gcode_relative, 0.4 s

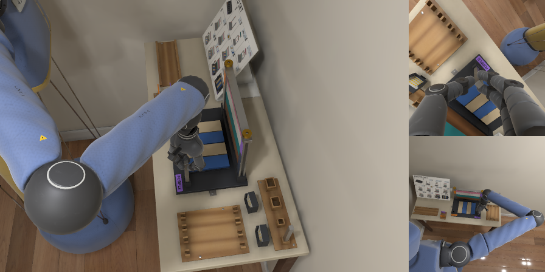R 546 -439 1019, -3 4 -100, -64 77 5, 3, tips 0 -15 176, 15 9 178, -15 11 178. Base. Camera 455 -1075 2066, 13 57 -81, 97 -22 0

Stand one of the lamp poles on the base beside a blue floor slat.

G91 G1 X0.3 Y-0.2 Z-9.1 A0.0 B0.0 C0.0 S0.0
